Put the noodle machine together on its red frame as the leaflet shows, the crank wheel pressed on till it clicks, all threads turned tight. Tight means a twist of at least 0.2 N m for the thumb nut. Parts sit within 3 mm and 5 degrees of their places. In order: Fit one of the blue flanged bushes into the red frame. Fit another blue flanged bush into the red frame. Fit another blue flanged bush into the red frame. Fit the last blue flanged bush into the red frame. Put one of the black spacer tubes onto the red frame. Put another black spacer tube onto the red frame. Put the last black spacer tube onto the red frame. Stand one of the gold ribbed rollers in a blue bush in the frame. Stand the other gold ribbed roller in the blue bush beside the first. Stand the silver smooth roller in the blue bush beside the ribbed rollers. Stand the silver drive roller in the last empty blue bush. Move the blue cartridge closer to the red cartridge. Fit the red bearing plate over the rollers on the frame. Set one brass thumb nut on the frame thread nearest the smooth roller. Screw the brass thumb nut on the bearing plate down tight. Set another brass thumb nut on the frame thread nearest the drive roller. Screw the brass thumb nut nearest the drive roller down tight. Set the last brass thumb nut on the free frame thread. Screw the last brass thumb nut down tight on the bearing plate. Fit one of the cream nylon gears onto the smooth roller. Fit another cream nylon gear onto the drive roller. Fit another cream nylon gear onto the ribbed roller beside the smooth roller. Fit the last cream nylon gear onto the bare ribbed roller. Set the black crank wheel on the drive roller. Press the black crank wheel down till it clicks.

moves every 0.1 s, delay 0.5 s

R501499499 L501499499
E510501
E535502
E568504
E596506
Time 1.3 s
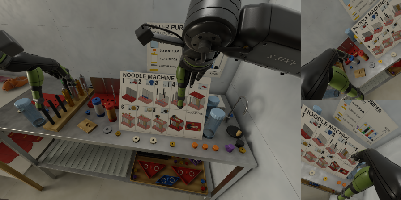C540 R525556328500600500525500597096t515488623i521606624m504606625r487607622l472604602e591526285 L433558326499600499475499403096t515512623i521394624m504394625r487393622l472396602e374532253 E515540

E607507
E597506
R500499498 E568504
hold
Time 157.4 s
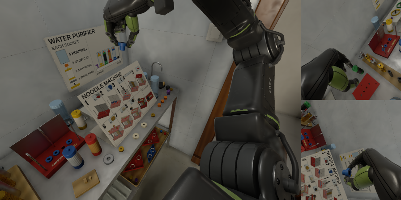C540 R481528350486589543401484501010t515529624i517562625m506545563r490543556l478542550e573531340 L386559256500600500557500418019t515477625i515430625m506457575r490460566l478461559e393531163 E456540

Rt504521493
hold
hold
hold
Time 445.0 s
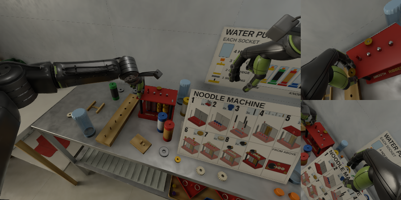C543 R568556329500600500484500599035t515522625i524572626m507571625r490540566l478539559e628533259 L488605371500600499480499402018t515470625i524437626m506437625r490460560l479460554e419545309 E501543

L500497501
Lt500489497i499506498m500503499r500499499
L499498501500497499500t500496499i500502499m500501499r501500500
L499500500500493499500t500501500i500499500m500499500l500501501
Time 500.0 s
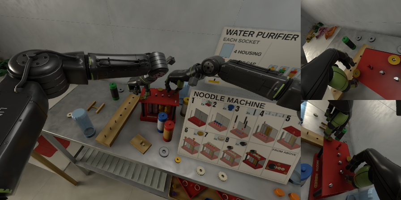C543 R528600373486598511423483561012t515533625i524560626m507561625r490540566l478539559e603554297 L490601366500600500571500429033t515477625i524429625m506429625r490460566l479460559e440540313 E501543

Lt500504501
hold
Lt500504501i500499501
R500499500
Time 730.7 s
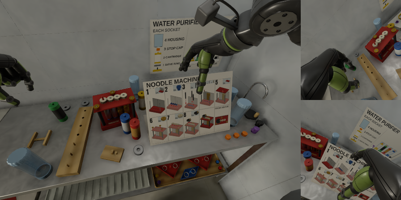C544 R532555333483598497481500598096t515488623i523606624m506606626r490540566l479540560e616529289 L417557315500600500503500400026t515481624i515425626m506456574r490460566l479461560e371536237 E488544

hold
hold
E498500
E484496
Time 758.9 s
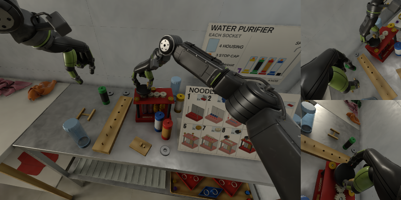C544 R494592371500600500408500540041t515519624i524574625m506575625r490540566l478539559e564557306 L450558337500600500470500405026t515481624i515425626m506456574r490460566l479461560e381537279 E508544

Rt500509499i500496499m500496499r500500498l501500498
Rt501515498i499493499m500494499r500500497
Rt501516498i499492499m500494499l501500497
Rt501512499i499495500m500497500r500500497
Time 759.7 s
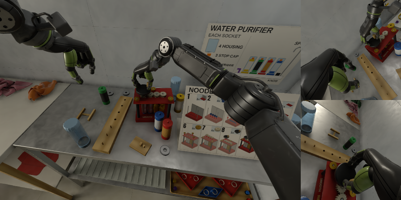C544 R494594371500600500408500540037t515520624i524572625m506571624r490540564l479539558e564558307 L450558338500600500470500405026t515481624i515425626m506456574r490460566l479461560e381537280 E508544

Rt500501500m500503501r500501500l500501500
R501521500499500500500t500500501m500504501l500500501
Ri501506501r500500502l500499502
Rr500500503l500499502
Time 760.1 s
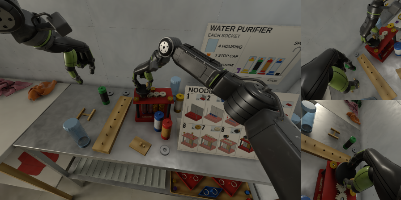C544 R493594371500600500408500540031t515522624i523567624m506569624r490540561l479540555e563558307 L450558338500600500470500405026t515481624i515425626m506456574r490460566l479461560e380537280 E508544

Rt500499500l500500502
Rr500500502
Ri500505501l501500501
R501519500t500500501
R502514500r500500501l500499501
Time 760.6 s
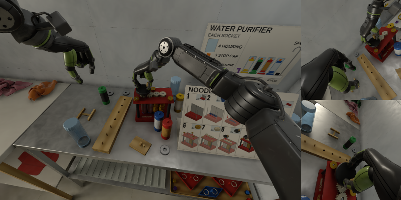C544 R494594372500600501408500540032t515522624i523567624m506570624r490541560l479540555e563557308 L450558338500600500470500405026t515481624i515425626m506456574r490460566l479461560e380537281 E508544

R501508500
R501502500l500500501
R501497500
R502494499
R502493498
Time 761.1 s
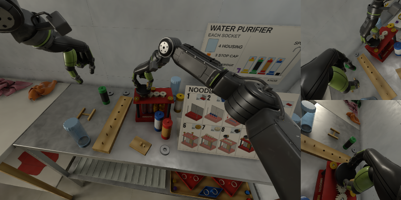C544 R493594372500600501408500540034t515521623i523569624m506570624r490541563l479540557e563557308 L450558338500600500470500405026t515481624i515425626m506456574r490460566l479461560e380537281 E508544

R502494497t500499500i500501500m500501500r500500502l500500501
hold
hold
Rt500499500r500499501
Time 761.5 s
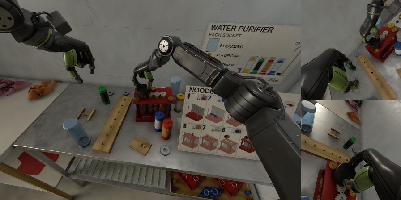C544 R494593371501600499408501540038t515521624i523573625m506573625r490541564l479539558e563557306 L450558338500600500470500405026t515481624i515425626m506456574r490460566l479461560e381537279 E508544

R500499499t500492500i500507500m500507500
Rt500481500i500519500m500519500
Rt500480500i500520500m500520500
Ri500513500
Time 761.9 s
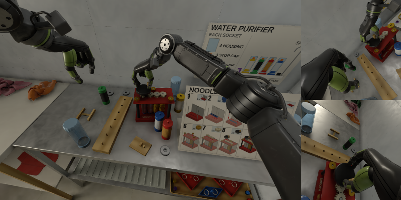C544 R494592370500600500408500540039t515520624i523574625m506574625r490541565l478539559e564556306 L450558337500600500470500405026t515481624i515425626m506456574r490460566l479461560e381537279 E508544

hold
Rm500501500
hold
hold
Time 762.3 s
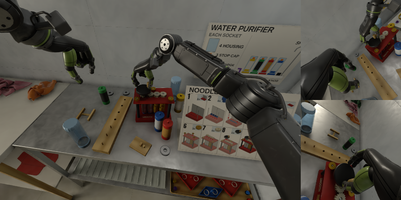C544 R494592371500600500408500540056t515512625i523582625m506582625r490540566l478539559e564556306 L450558337500600500470500405026t515481624i515425626m506456574r490460566l479461560e381537279 E508544

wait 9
R501502498
R501506498
R502508499
R502508499
R501508499
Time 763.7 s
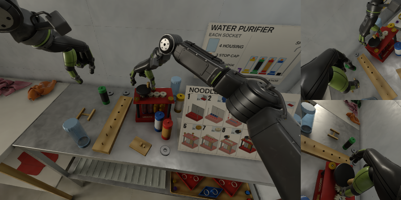C544 R494592371500600500408500540083t515498624i523595625m506595625r490540566l478539559e564556306 L450558337500600500470500405026t515481624i515425626m506456574r490460566l479461560e381537279 E508544

R501506498
R501503498
hold
hold
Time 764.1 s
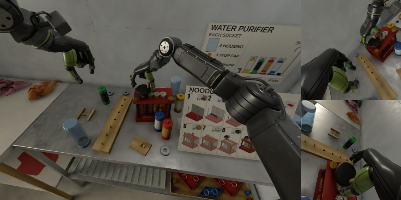C544 R494594371500600500408500540083t515498624i523595625m506595625r490540566l478539559e564557306 L450558337500600500470500405026t515481624i515425626m506456574r490460566l479461560e381537279 E508544

Rt500501500i500498500m500499500
Rt500511500i500489500m500489500
Rt500506501i500497501m500497501r500500499
Rt500504500i500496500m500496500
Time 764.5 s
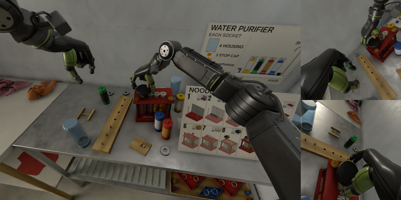C544 R494597370500600500408500540083t515498624i523595625m506595625r490540566l478539559e565559306 L450558337500600500470500405026t515481624i515425626m506456574r490460566l479461560e381537279 E508544

Rt500502500m500499500
Rt501510500i500493500m500494499r500501498l501500499
Rt501518499i500491500m500491499r500500497l501500497
Rt501520499i499489500m500490499
Rt501521499i499489500m500490499r500500497l501500497
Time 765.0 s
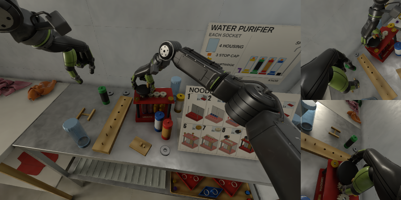C544 R494597371500600500408500540071t515504625i523590626m506590626r490540566l478539559e565559306 L450558337500600500470500405026t515481624i515425626m506456574r490460566l479461560e381537279 E508544

Rt501521498i499488499r500500497
Rl500500498
Rr500500497l500500498
hold
Ri499489500r499501497l500501498
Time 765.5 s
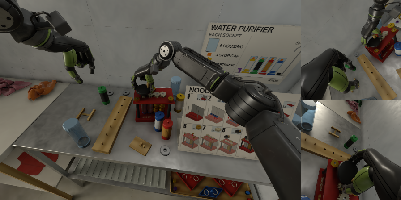C544 R494597370500600500408500540066t515507625i524587626m506587625r491540563l479539556e565559306 L450558337500600500470500405026t515481624i515425626m506456574r490460566l479461560e381537279 E508544

hold
R501497499
R501496499r500501499l500501499
R500495498
hold
R501496498r500502499l500501499
hold
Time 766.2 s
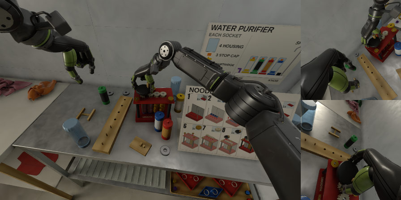C544 R494597370500600500408500540065t515506625i524587625m506586625r490540557l479540552e565559306 L450558337500600500470500405026t515481624i515425626m506456574r490460566l479461560e381537279 E508544

hold
R501498498
R501499498
R501500498
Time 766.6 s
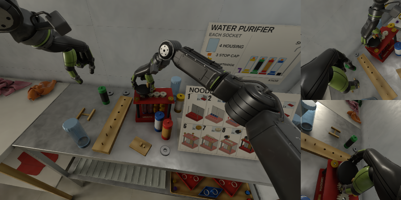C544 R494597370500600500408500540065t515507625i524587626m506586625r490541557l478541551e565559306 L450558337500600500470500405026t515481624i515425626m506456574r490460566l479461560e381537279 E508544

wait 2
Rt501516499i499492500m500492499
Rt500505500i500497500m500497500
Rt500499500i500501500m500501500
Rt500497500i500503500m500503500
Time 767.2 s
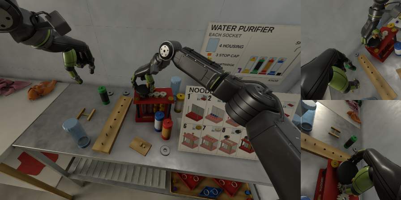C544 R494597370500600500408500540065t515507625i524587626m506586625r490543556l478542551e565559306 L450558337500600500470500405026t515481624i515425626m506456574r490460566l479461560e381537279 E508544

Rt500496500i500505500m500505500
Rt500493500i500508500m500508500r500498504l500498503
R501499499t500495500i500505500m500506500r500499504l500499504
Rr500498507l500499504
hold
Rr500500503l501498504
R501496498r500500502
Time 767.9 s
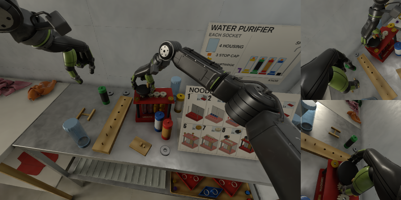C544 R494597370500600500408500540072t515503624i524590626m506590625r490543556l478542551e565559306 L450558337500600500470500405026t515481624i515425626m506456574r490460566l479461560e381537279 E508544

R501485498r500500502l501499503
R501472497
R501462491r500500501l500500501e502478500 Le500500500
R502459482e510477499
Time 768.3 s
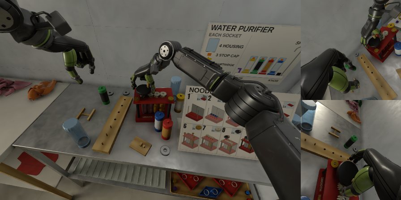C544 R494597371500600500408500540083t515498624i524595626m506595625r490540563l478541555e565559306 L450558337500600500470500405026t515481624i515425626m506456574r490460566l479461560e381537279 E508544

R503464468e521482497
R504471457
R504477453
R503480454
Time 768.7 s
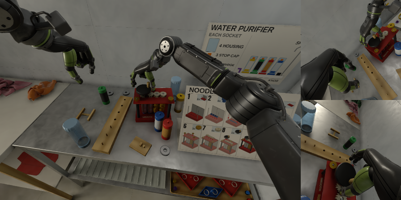C544 R494591370500600500408500540083t515498624i524595626m506595625r490541565l479539559e564556306 L450558337500600500470500405026t515481624i515425626m506456574r490460566l479461560e381537279 E508544

R503488460
R502497469
R501501483
hold
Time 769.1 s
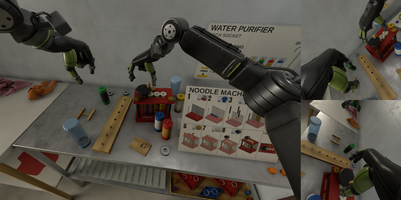C544 R495577358500600500408500540083t515498624i524595626m506595625r490541566l478539559e574549305 L450558337500600500470500405026t515481624i515425626m506456574r490460566l479461560e381537279 E508544

hold
hold
hold
hold
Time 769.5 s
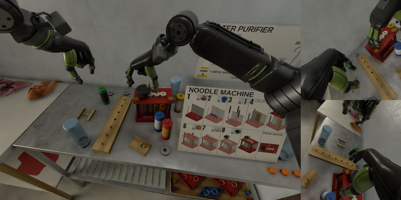C544 R495572342500600500408500540083t515498624i524595626m506595625r490541566l478539559e582547302 L450558338500600500470500405026t515481624i515425626m506456574r490460566l479461560e380537279 E508544

hold
hold
hold
hold
